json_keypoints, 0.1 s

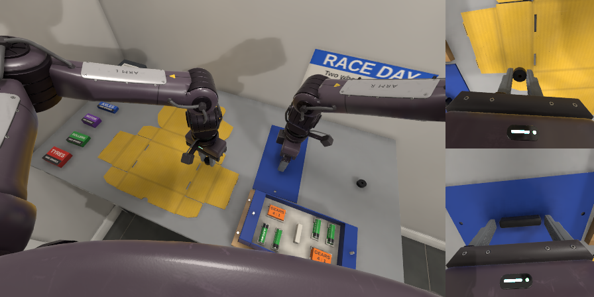R 515 -161 27, 0 0 -100, -97 23 0, 95. L 445 95 64, 0 0 -100, 42 91 0, 25. Base. Head 7 57. Camera 127 8 641, 54 7 -84, 12 -99 0
{"right": {"points": [514.8, -161.1, 147.3, 570.5, -174.3, 27.3, 458.8, -147.8, 27.4]}, "left": {"points": [444.8, 95.0, 184.4, 454.7, 115.3, 64.4, 435.9, 74.4, 64.3]}, "base": [0.0, 0.0, 0.000], "head": [0.121, 0.994]}

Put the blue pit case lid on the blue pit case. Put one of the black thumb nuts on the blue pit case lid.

{"right": {"points": [514.3, -160.7, 139.3, 570.2, -173.9, 19.3, 458.5, -147.3, 19.3]}, "left": {"points": [444.3, 95.0, 184.1, 449.3, 104.6, 64.1, 440.4, 85.2, 64.1]}}
